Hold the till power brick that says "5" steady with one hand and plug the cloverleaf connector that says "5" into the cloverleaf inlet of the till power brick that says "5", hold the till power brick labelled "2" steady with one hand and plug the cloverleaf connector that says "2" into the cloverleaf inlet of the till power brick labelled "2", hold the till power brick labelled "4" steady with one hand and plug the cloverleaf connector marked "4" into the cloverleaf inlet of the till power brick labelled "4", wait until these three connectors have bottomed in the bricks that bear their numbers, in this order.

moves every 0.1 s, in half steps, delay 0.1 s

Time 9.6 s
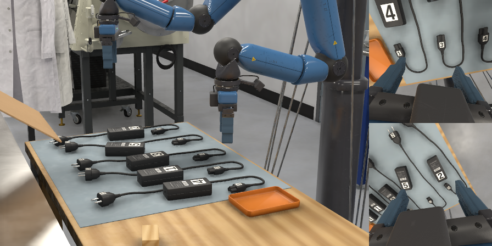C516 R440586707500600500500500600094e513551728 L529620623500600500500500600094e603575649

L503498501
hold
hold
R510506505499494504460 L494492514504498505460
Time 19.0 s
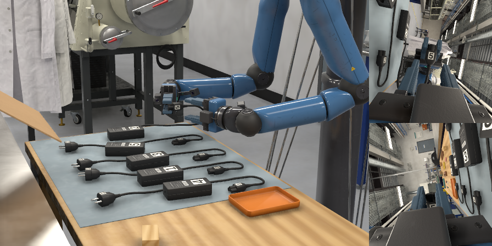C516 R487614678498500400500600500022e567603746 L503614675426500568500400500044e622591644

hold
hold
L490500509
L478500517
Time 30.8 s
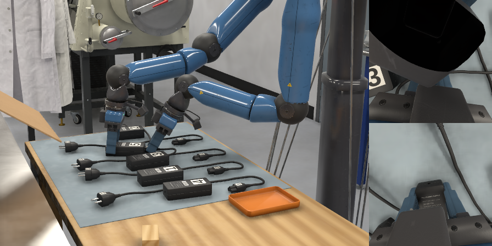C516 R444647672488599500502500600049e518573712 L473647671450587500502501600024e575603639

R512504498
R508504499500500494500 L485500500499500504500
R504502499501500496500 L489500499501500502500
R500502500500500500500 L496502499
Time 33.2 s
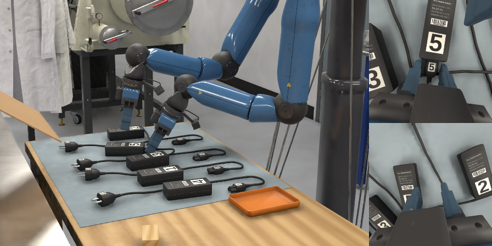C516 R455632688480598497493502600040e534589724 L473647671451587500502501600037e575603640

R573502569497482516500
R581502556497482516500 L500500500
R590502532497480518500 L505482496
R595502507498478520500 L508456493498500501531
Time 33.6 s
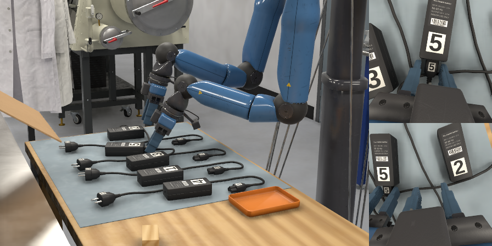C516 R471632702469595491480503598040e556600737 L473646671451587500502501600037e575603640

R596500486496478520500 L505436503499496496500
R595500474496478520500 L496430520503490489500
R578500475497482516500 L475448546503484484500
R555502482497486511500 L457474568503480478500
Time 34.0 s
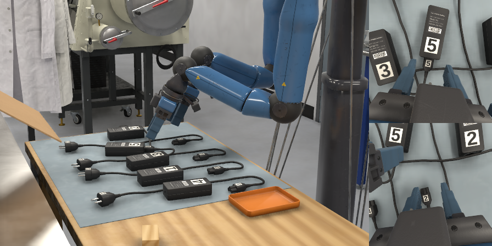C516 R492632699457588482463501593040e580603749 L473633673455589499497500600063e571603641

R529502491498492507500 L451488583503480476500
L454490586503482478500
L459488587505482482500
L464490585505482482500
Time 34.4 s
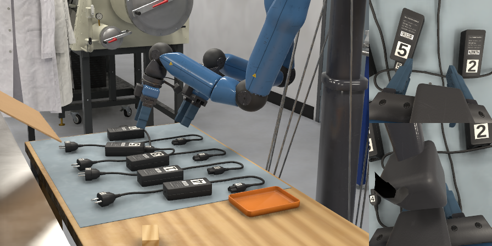C516 R497632697454586479459500591040e587602755 L463630691471596496483499599068e549598654

L466490584505484482500
L466490584503484482500
R500500500 L472492570502488487500
L480494550503492491500
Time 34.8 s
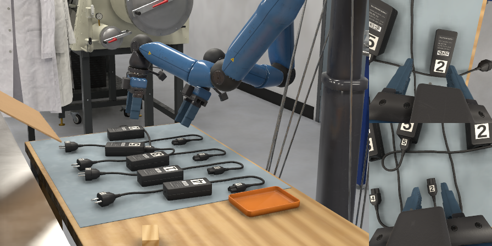C516 R498632697454586479459500591040e587602754 L455628710485599495471500596068e532586668

L490496526503496495500
hold
hold
hold
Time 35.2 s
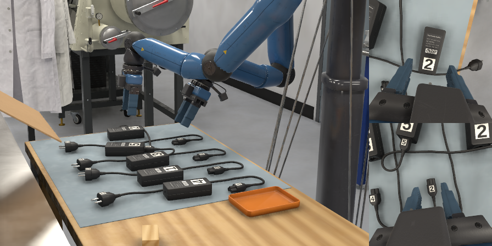C516 R498632697454586479459500591040e587602754 L453628715488599496468500595068e526580673

hold
hold
hold
L498500501
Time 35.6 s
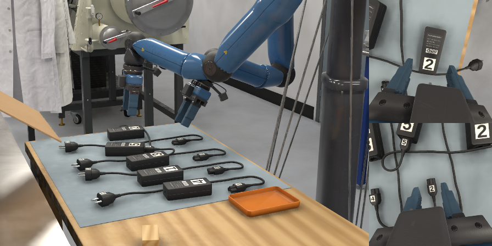C516 R497632697454586479459500591040e587602754 L453628715488599496468500595068e526580673

hold
L500500500
hold
hold
R500520500 L483512493
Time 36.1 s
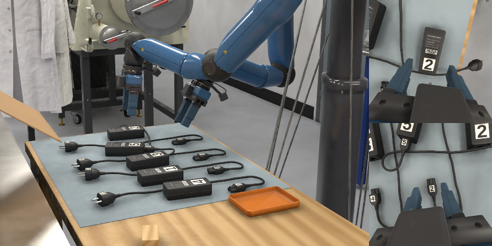C516 R497632697454586479459500591040e587602754 L453628715488599496468500595068e526580673

R500540500 L462526487
R500548500 L446536482
R500548500 L441544481
R503544501 L458550486
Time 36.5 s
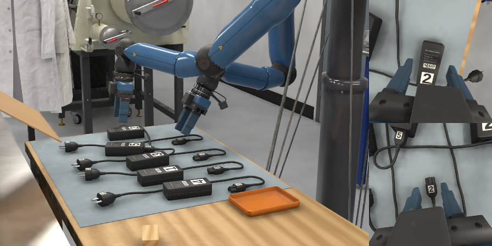C516 R497642697454586479459500591040e588602756 L443636711489599496468501595068e518573673

R503536501 L479550494
R502522499 L493544498
L500536500
L502520499
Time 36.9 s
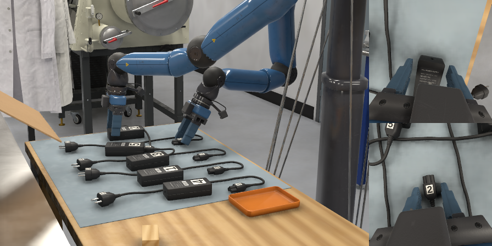C516 R498648697454586479459500591040e589602756 L440645710489599496468500595068e515569674

R500498500 L500506500
hold
R500500500500500500460 L500500500500500500460
L500498500500500500460
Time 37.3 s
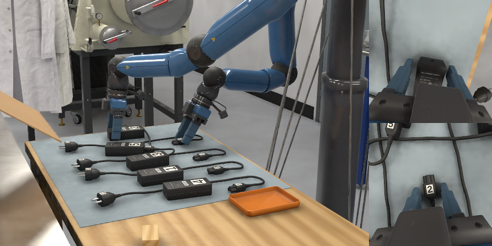C516 R498648697454586479459500591040e589602756 L440647710488599496468500595068e514569674

L500498500500500500460
R500498500
hold
L500500500500500500460
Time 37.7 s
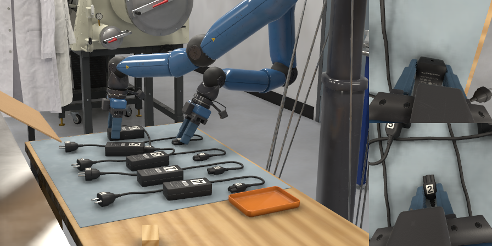C516 R498648697454586479459500591023e589602756 L440647710488599496468500595050e514569674

L500500500500500500490
L500500500500500500490
L500500500500500500490
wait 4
R500470500 L498490501
R497438503 L496482499
R485422513 L489484497
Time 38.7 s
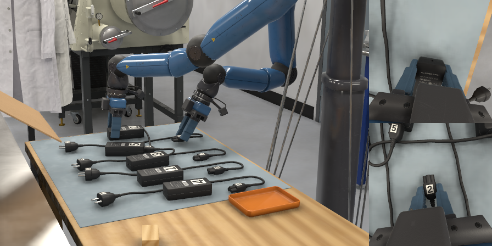C516 R497641697454586479459500591023e589602756 L439645710488599496468500595050e514569674

R467426529500504500500 L486490494
R444456549500508500500 L488492495
R426488564500508500500
R418504572502508499500
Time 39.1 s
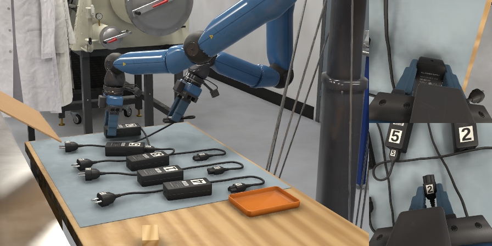C516 R488631705454586480462501593023e585603751 L437644709488599496468500595050e512566674

R420508572502510499500
R436522556501508502500
R454538540501506502500
R477546520
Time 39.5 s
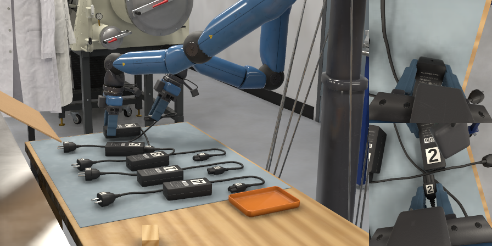C516 R471636720453587483468501595023e575603747 L437644709488599496468500595050e512566674

R494544506
R502528499
hold
hold
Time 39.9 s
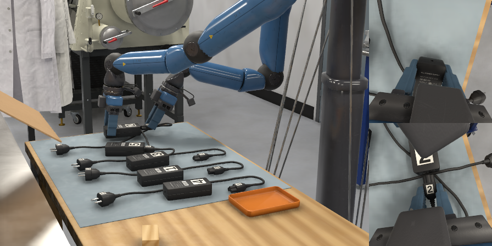C516 R470642721452586484468500595023e576603747 L437644709488599496468500595050e512566674

hold
hold
hold
L502496499
hold
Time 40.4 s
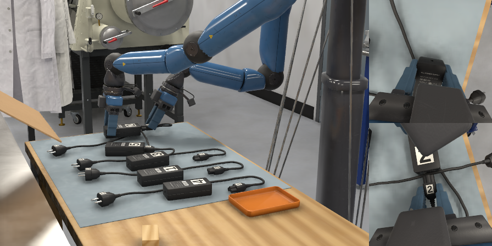C516 R470642720452586484468500595023e576603747 L437644709488599496468500595050e512566674

hold
R497496499
R495496497
R495500497
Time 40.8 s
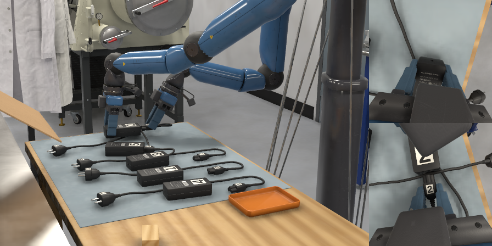C516 R470642720453587484468500595023e575603746 L437644709488599496468500595050e512566674

R496504499499498503500
R498504501 L504496501501502497500
R500504500500500500500
R497502499
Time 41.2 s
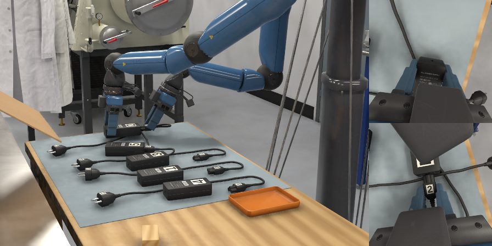C516 R469643720452586483467501595023e575603747 L437644709488599496469500595050e512567674

R495500497
R492500496 L502498499
R491500497
L507498502
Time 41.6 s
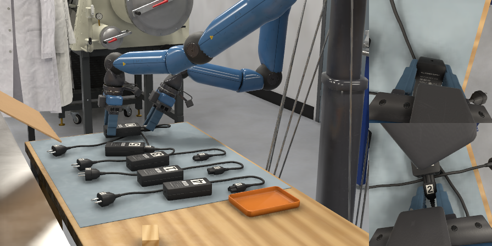C516 R468643720452586483468500595023e573603746 L437644709487599496468500595050e513567674

hold
hold
R497498499 L504498501
hold
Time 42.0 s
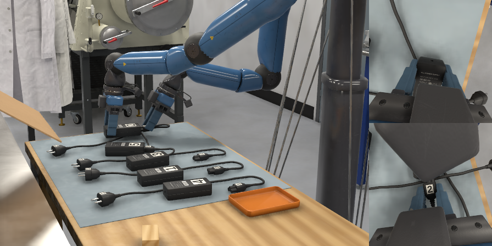C516 R468643720452586483468500595023e573603746 L437644709488599496468500595050e513567674

hold
R493500498499500503500 L507498502501500496500
R488498495 L509498503
R486498496499500503500 L512500505502500493500
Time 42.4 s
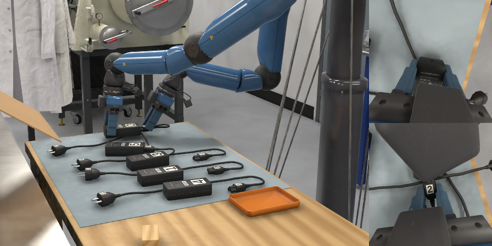C516 R467643719452586483467500595023e572603746 L437644709488599496468500595050e512567674

R486498494499500504500 L514500504504500492500
R484498495 L516500505
R483496493 L519500507503502491500
R481496493497500505500 L521500508
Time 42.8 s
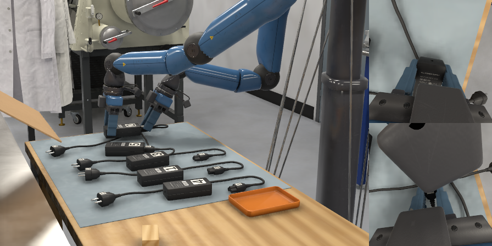C516 R466643719452586484467500595023e572603746 L437644709488599496468500595050e513567674

R479496494
L516500505
L516500505
R491498497499500503500 L512500505502500493500
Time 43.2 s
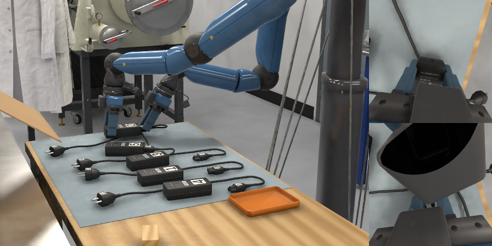C516 R465643719452586483467500595023e571603746 L437644709489599496468500595050e512567674

R495498497 L509498503501502496500
R497498499498500501500 L503496501500502500500
R503500501500500500500 L500496500
L498496501500500500500
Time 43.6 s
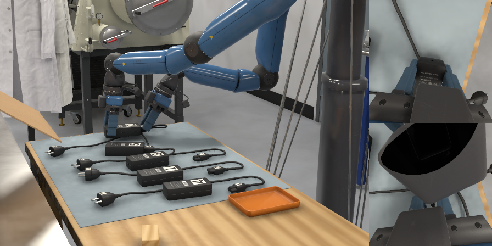C516 R465643719452586483468501595023e571603746 L437644709489599496468500595050e512567674

hold
hold
R504500501
hold
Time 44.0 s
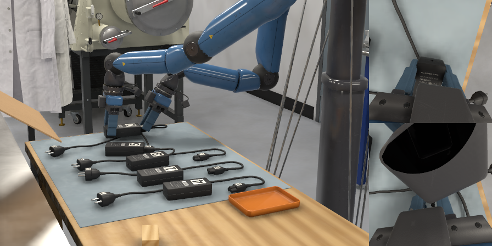C516 R465643719452586483468500595023e571603746 L437644709489599496468500595050e512566674

R502500499 L500496500
R502500499500500500515 L502496499
R502500499500500500513
hold
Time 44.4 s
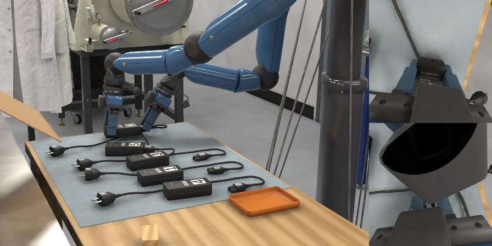C516 R465643719452586483468500595023e571603746 L437644709488599496468500595050e512567674

R500498500
R500496500 L502500499
R504490501 L502504499
R509482503 L500510500500500500517
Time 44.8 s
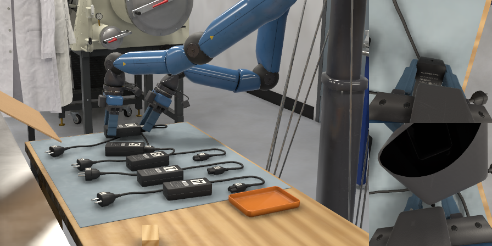C516 R465643719452586483468500595036e571603746 L437644709488599496468500595050e512567674

R512480505
R511482503 L503496501
R507490502 L503480501
R503492501 L503460501
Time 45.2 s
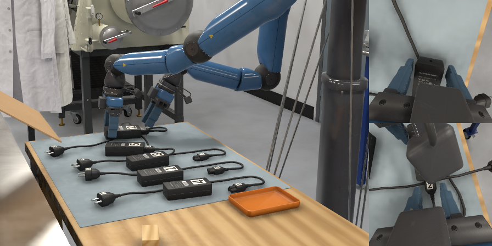C516 R468639719452586483468500595036e573603746 L437645709488599496468500595067e512566674

R504474501 L502440499
R507452502 L504432499
R502444499 L502438499
R495452497 L499456498
